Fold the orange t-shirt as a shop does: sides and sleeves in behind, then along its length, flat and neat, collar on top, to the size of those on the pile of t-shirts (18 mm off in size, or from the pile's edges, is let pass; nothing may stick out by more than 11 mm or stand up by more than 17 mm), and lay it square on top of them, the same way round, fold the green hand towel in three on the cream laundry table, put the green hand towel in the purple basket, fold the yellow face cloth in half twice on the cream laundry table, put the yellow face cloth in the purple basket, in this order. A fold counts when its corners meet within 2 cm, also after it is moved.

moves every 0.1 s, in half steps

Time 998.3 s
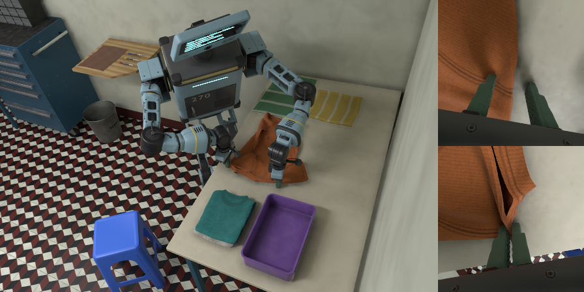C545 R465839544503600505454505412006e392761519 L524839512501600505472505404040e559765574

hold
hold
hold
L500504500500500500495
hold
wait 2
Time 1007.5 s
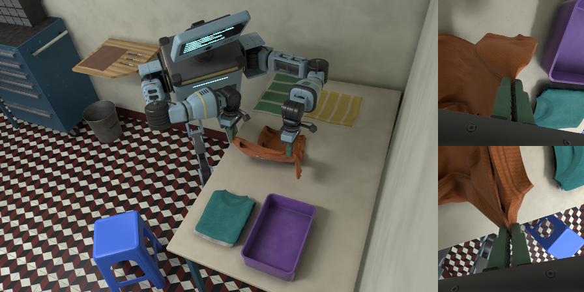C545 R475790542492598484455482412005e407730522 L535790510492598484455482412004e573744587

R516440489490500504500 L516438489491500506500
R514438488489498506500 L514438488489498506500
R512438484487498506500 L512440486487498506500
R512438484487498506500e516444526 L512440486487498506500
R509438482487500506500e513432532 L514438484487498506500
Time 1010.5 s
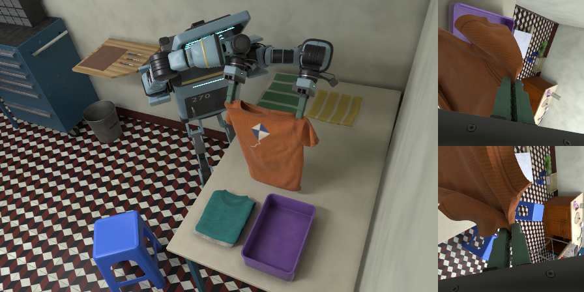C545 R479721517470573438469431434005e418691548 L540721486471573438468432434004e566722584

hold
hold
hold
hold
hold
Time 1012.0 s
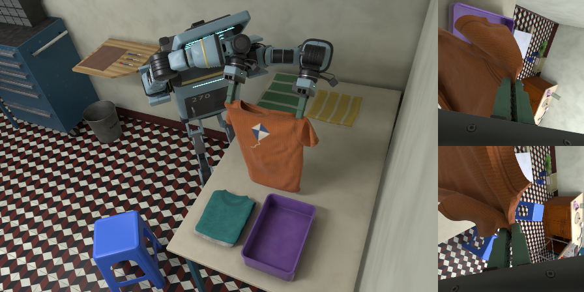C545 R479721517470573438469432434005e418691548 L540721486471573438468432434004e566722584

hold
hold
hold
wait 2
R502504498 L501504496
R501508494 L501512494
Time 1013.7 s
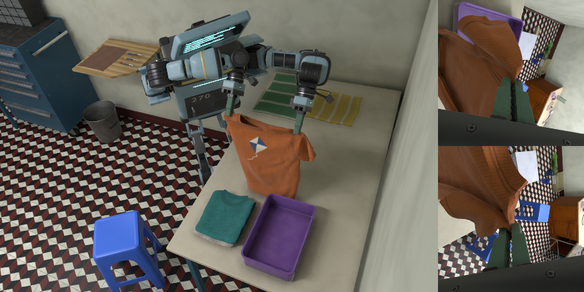C545 R476734514472575440467434432005e415696541 L537737484472575440467434432004e568729583

R478508514502500500500 L480512513502500500500
R474504516504500499500 L474508516502500500500
R471504519 L471504519502500500500
R469504519 L469502519502500498500
R471504521 L471504521
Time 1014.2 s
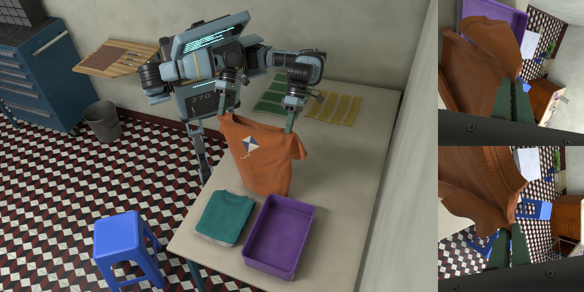C545 R469735519472576442467435431005e408695539 L530738488472576442467435431004e570730585

R473504521 L475506520502500500500
R479506520e480490503 L479506520
R483506517e483484509 L483506519
R486504514e488482512 L486504516
R490502512e490484512 L490502512
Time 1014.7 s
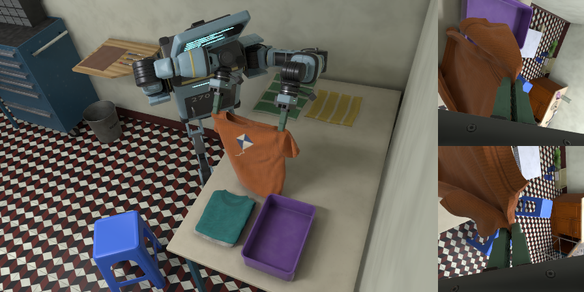C545 R464737523472576442467435431005e402692541 L525740493472577442467436431004e571730587

R495502507 L495502505
hold
hold
hold
hold
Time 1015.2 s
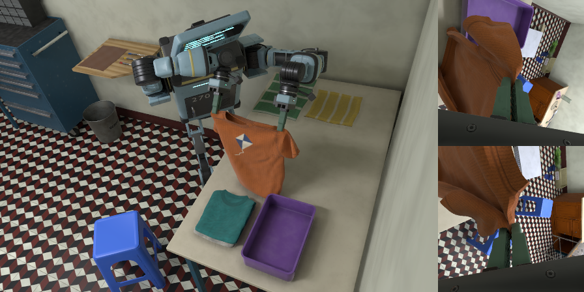C545 R463737524472576442467435431005e402691541 L524740493472577442467436431004e571730587

hold
hold
hold
hold
hold
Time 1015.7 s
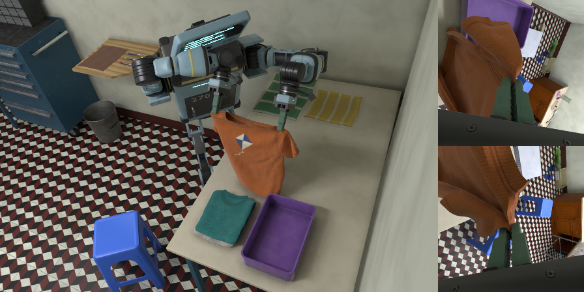C545 R463737524472576442467435431005e402691541 L524740493472577442467436431004e571730587

hold
hold
hold
hold
hold
hold
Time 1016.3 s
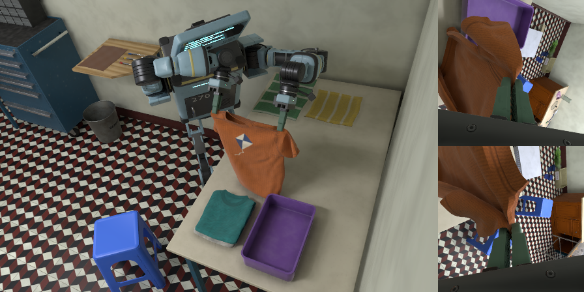C545 R463737524472576442467435431005e402691541 L524740493472577442467436431004e571730587

hold
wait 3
R498482490 L500482490
R499464480e498502498 L499464480498500500500
R502454473498500500500e501508492 L500454474
R505456471496500503500e508506497 L503456471496500501500
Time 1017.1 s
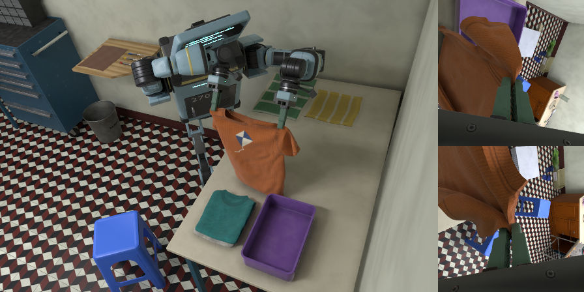C545 R463729519472576441467435431005e402691541 L524732489472576441467435432004e568727584

R510468474496500503500 L510466472496500503500
R517484479 L517484479496500503500
R521506492500500498500e517496507 L523506492
R526528508506500497500e519500505 L528530508
R531532525511500494500 L531534525502498498500
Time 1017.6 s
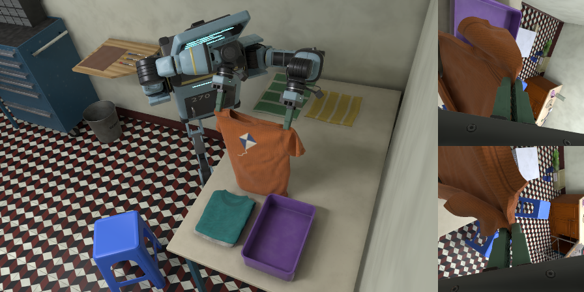C545 R469730517472577443467437430005e406691542 L530733487471575440468433433004e567727583

R532530537517500491500 L532530537
R529524544517500491500 L531524543504500499500
R529524544517500491500 L530522546504500499500
R529524544517500491500 L529522544504500497500
R529526544519500491500 L529524542504500497500
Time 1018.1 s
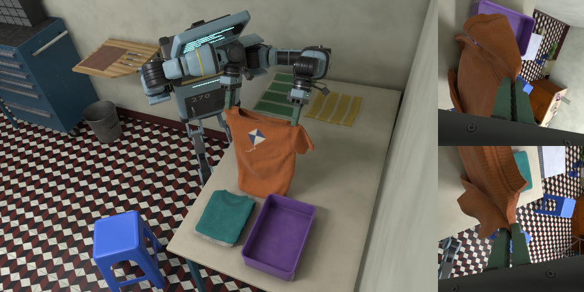C545 R477737529479587456462451421005e411695541 L538740499473577442467436431004e577732593

R527528542519500493500 L527526542506502497500
R527530538517500493500 L527530540508500497500
R527534538517500491500 L527534538508500497500
R524538537517500491500 L526538536508500497500
R524540537515498491500 L526538536508500497500
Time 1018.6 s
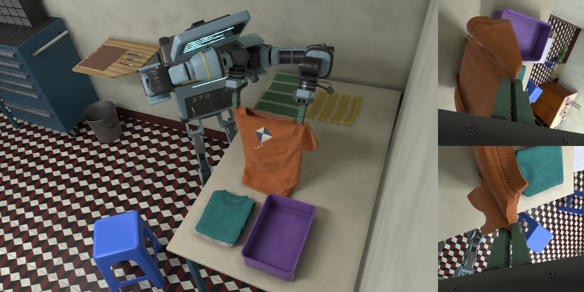C545 R484746540486595471459468415005e416700538 L545749510475581447465442427004e582736603

R526540536515498491500 L524538537510500496500
R526540536515500493500 L524538537510500496500
R524540535515500493500e515518495 L524538535509500494500
R521538531513500494500 L521538531509500494500
R517534528511500494500 L519534527510500496500
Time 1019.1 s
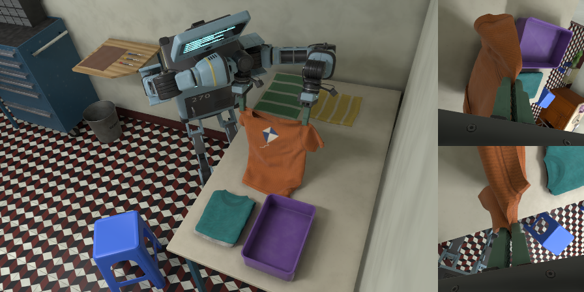C545 R490757550492598484458482411005e420706536 L551759519479586454463449422004e586740611

R513528520509500494500 L516526522508500497500e505498515
R510520514506500497500 L510518514506500497500
R505510507 L505508507
R502504502502500500500
R500498500
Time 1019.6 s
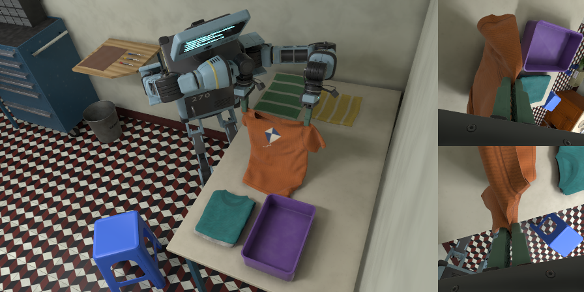C545 R492761552494599487458486411005e422709536 L553763522480588457462453420004e587740614

hold
hold
R500500500 L500500500
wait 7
L498500498
R495500497 L495500495500502500500 B499501502
R490500491500502500500 L490500487 B498502505
R486500488500504500500 L483500481500504500500 B497503508
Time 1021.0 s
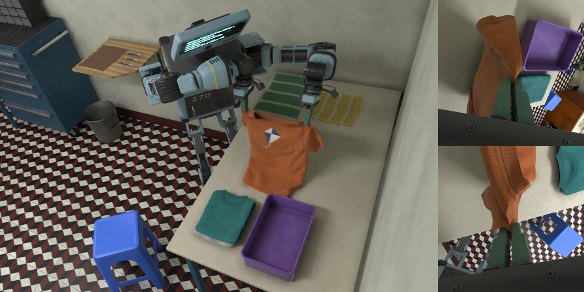C545 R492761552494599488458486410005e421709535 L553763522480588457462453420004e587740614

R481500483500506500500 L478500475500504500500 B496504510
R476500480500506500500 L470500468500506500500 B496505513
R474500476500506500500 L466500463500506500500 B495507515
R469500473500506500500 L463500457500506500500 B494508517
R467500469500508500500 L458500454500508500500 B493508519
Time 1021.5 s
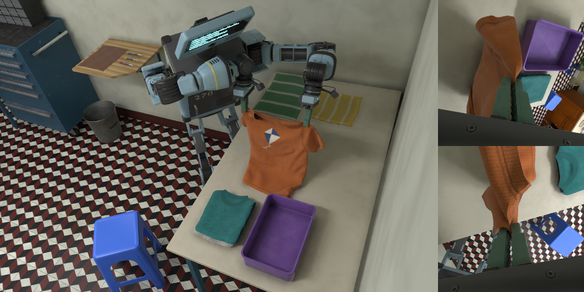C545 R492761552494599488457486411005e422709534 L553763521480588458462453420004e586739613

R462500468500508500500 L453498451500508500500 B492508521
R460500466500508500500 L449498448500508500500 B491509522
R460498464500510500500 L449498446498508500500 B491509522
R460498464500510502500 L450500445498510500500 B492509523
R460500464500508502500 L449502446500510500500e465488445 B492509523
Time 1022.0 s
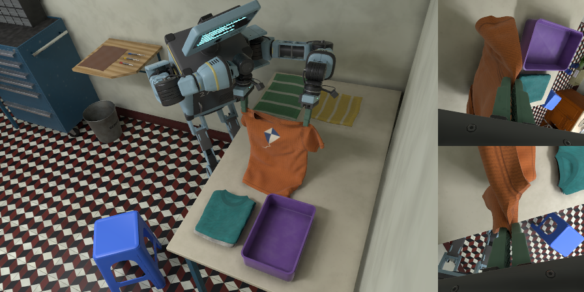C545 R492760552494599488457486411005e422710532 L553763521479588457462453421004e583738615

R460502466500508500500e456498489 L451500447500508500500 B492509522
R462500468500510500500 L451498449500508500500 B492509521
R465496469500508500500 L454496453500508500500 B492509520
R467502471500506500500 L460502456500508500500 B493508519
R471500472500506500500 L465502459498506500500 B494507517
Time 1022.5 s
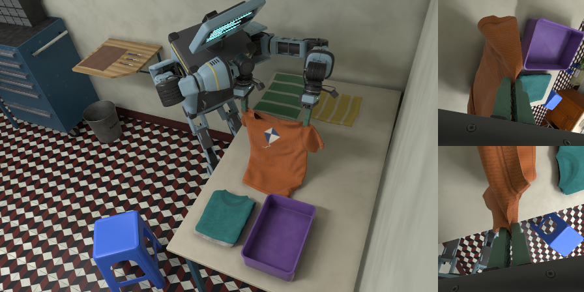C545 R492761552494599488458486410005e422711533 L553763522479588458462453420004e578736617

R474500476500506500500 L468500465498504498500 B495506514
R479500481500506500500 L473500472500504498500 B496505512
R484500486 L478500477500504500500 B496504510
R488500490500502500500 L485500484 B497502507
R493500495 L492500491500502500500 B499501503
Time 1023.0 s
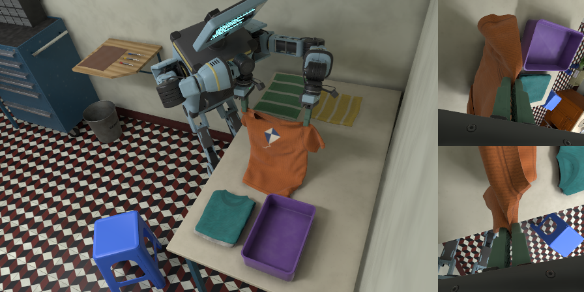C545 R492761552494599488458486410005e422712533 L553763522480588457462453420004e574736618

R497500496
hold
L502500500
hold
hold
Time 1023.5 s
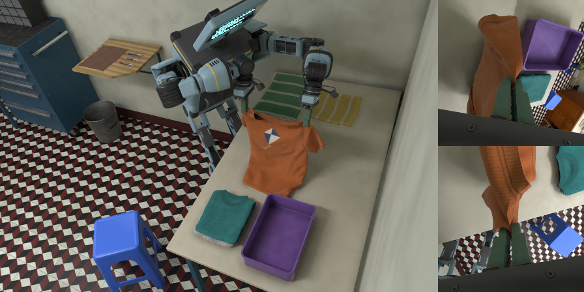C545 R492761552494599488458486410005e422712532 L553763521480588458462453421004e574735618

hold
hold
hold
hold
hold
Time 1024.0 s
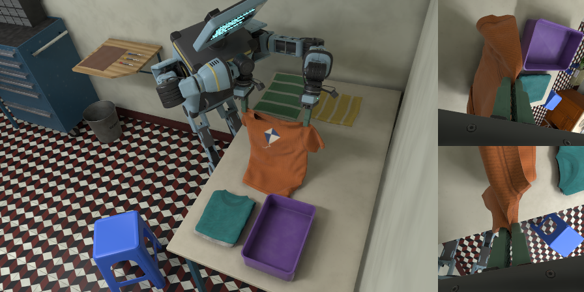C545 R492761552494599488458486410005e422712532 L553763521480588458462453421004e574735618

hold
Re502506498
Re503520491
Re508530489
R500502500e511530490 L500502502
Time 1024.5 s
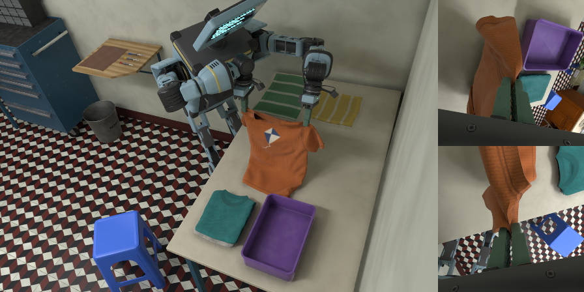C545 R492761552494599488458486410005e423716531 L553762521480588457462453421004e574735618

R505508505e508512497 L505508507502500500500
R509518515502500500500e509498503 L510518514504500499500
R514526524e511490506 L514524522504500497500
R517534528504500497500e517504503 L517534528506500497500
R520538533504500497500e520512501 L522538533508500497500
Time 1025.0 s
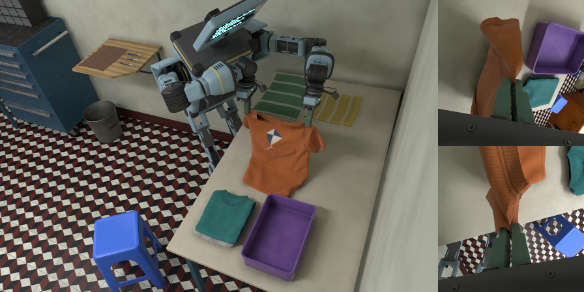C545 R495767557495599490457489410005e426717531 L557769527481590461461457419004e577738621

R522544535504500499500 L522542535510500496500
R524544537504500497500 L522542537509500494500
R522544535504500497500 L522544537507500495500
R522544537506500497500 L522542535508500497500
R522544537 L522542537510500496500
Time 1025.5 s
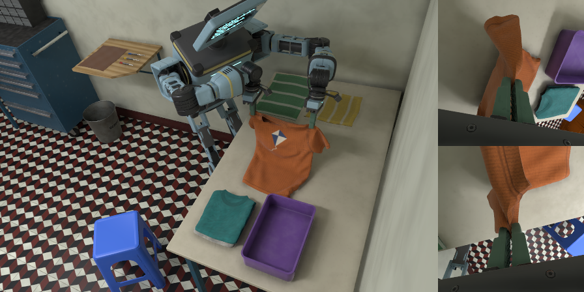C545 R501780567497600493457493410005e435723532 L562781537485594468460465415004e583742628

R522546537504500499500 L524544537510500496500
R524544537504500497500 L524542537508500497500
R524544535504500497500 L522544537508500497500
R522544535504500497500 L522542537507500495500
R522544537504500497500 L524542535509500494500
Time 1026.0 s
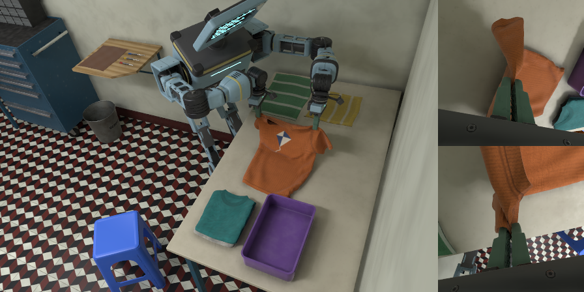C545 R507792577498600497457496410005e444730534 L569793547489596476458473413004e587747635

R524544535504500497500 L524542535510500496500
R524544535504500499500 L524542537508500497500
R522544537504500499500 L524544537508500497500
R523542539504500497500 L522544537508500497500
R522544535504500497500 L520542535508500497500
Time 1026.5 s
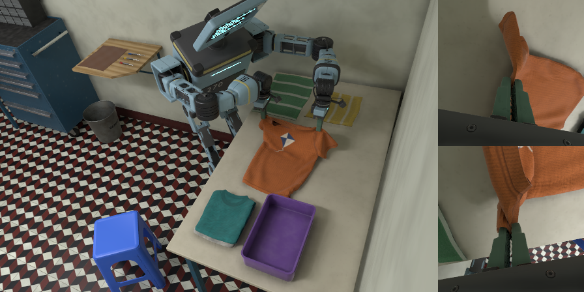C545 R514804588500600500457500410005e453738538 L575805557492598483458481411004e590751642

R522544535504500497500 L520542537508500497500
R522544537504500497500 L522544537507500495500
R520544537 L522542537505500495500
R520544537 L520542537506500497500
R520544537502500500500 L520542537
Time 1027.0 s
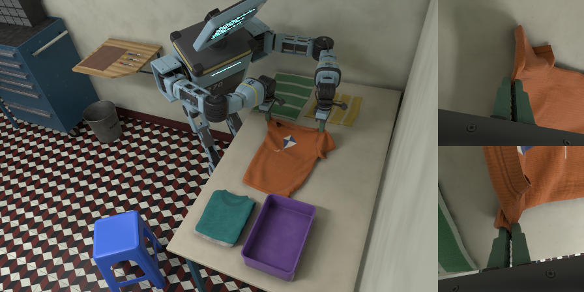C545 R519816598501600502457502410005e462746544 L580816568495599489457488411004e592755649

R520546535 L520544535506500499500e506508525
R520546535502500498500 L520544535506500497500
R518546536 L520544533504500497500
R518546534 L518546536504498497500
R518546534 L518546534504498497500
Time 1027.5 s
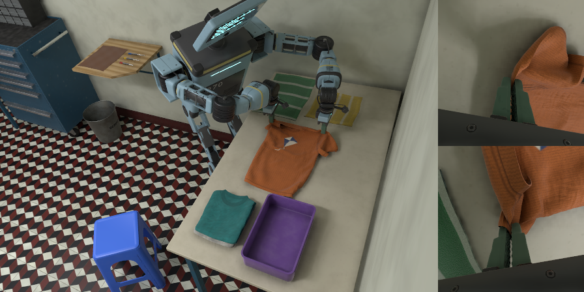C545 R524829608501600503457503410005e469754552 L586829577497600493458492410004e594758656

R517544530 L517544530504500497500
R514540524 L514540524504500499500
R511530518 L511530518
R506520513e504526512 L506520513502500500500
R503510508 L503510506
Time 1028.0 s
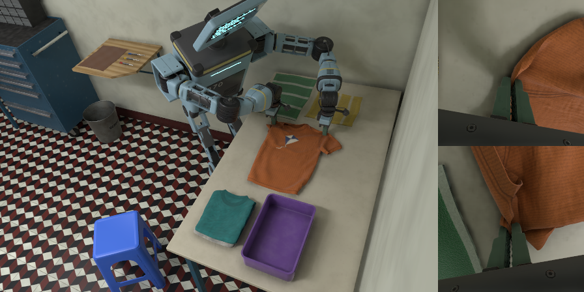C545 R527837613501600503457503410005e473761559 L588837583497600495457495410004e594762659

R500504502 L500504502
hold
hold
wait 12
L502500500496500501500
L502502502490500504500
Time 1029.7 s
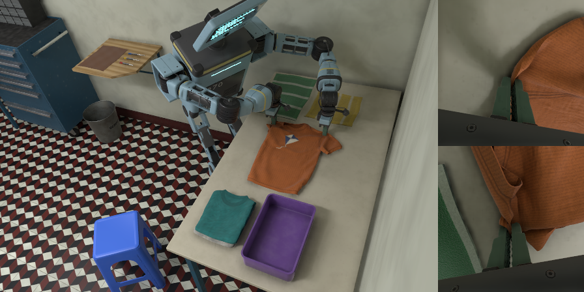C545 R527837613502600503457503410005e473762559 L589837583497600493457492410004e594762660

Re498510500 L503502504483500509500
R502502502 L503502504480500511500
R502502502498500502500e499518504 L503502506476500512500
Re499520504 L503502506474500512500
L505498505472500513500
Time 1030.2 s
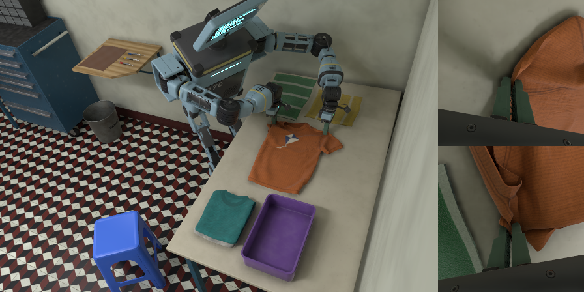C545 R528837614501600502457502410005e472766559 L589838584487595472459469414004e595763671

R500502500498502500513 L503496506472500515513
R500500500 L505496505476500512500
R500496500500500500515 L508496509479500509517
R500482498504500499500 L514488524487500506500
R500470498506500497500 L521484539494500503500
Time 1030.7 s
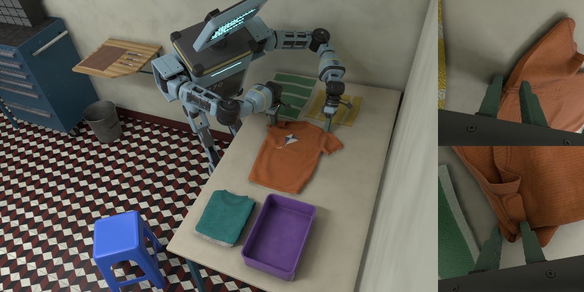C545 R528835613501600503457503410027e472765559 L592836589479587455463451421025e594763684

R500476500 L515486528
R500488502502500500500 L504492512
R500476498504504499500 L501480504508508497500
R499456492504510497500 L503460504513518492500e506480485
R498448488506514497500 L500446502515522491500
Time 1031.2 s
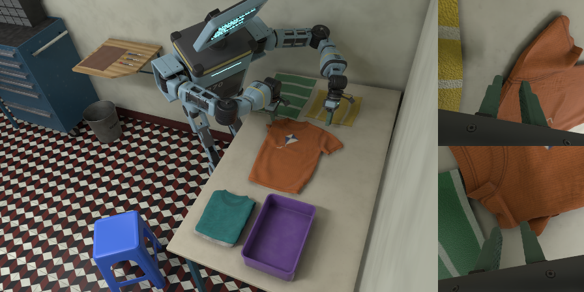C545 R527826613504600506452507412027e471762556 L593828592479590462454456423025e594759686

R498450486506514497500 L501444504515524491500
R497460480504518497500 L503456504513526490500
R494472479502522500500 L502468502511526490500
R494480477502526502500 L500476498505528491500
R494480475500530502500 L497478496501530494500
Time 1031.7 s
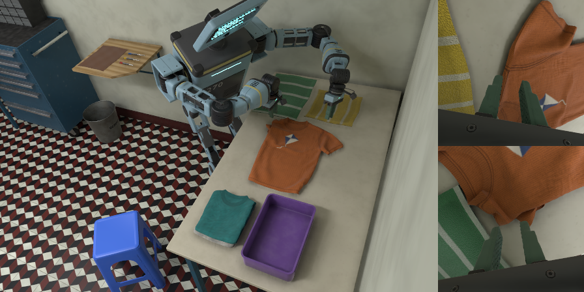C545 R526817607506599508436510424027e467757550 L593818592479595475433468434025e595756681

R493482473500530502500 L495482497501528494500
R493484471500530502500 L497482496499528494500
R491484467500532502500 L495484495499530494500
R489484467498530502500 L495484493499530494500
R488484463498530502500 L494484491501528494500
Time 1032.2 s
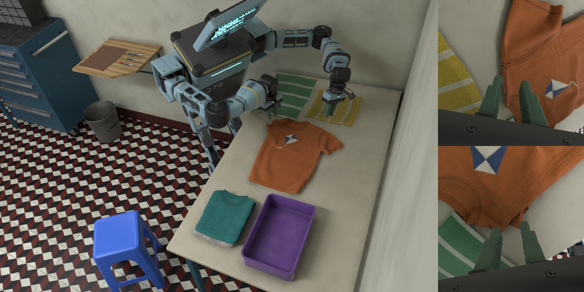C545 R524813598506600506416508446027e462755545 L592813590478596481415472455025e596755677

R490486461500530502500 L494484489501528494500
R487486460500530502500 L494484487499530492500
R487488458500530502500 L494486487499530494500
R486488454500532502500 L492486487499530494500
R484488452500532502500 L490488486499528494500e500488476
